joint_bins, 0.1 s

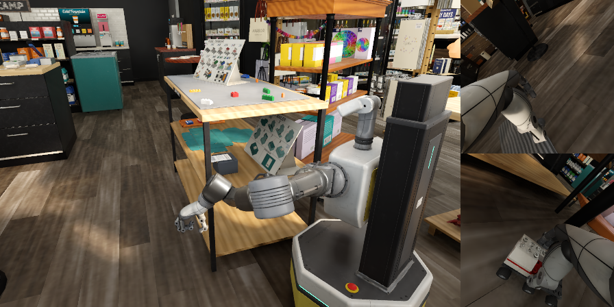R joints 19 28 37 56 42 -67 -60, 539 -644 74, 1 -1 -100, 97 24 0, 58, tips 12 12 134, 25 86 135, 7 86 135, -11 87 131. L joints 82 126 -110 139 43 -60 99, 393 591 456, 0 0 -100, -64 -77 0, 33, tips 14 -17 124, 16 -84 125, 7 -47 80, -11 -44 71. Torso joints 165. Base. Camera -424 1081 1167, 70 -60 -38, -65 -76 -2

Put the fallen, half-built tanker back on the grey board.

124 127 130 140 128 120 133 106 128 128 128 128 128 128 128 128 128 128 128 128 128 128 128 128 128 128 128 81 128 128 128 128 128 128 128 128 128 128 128 128 128 128 128 128
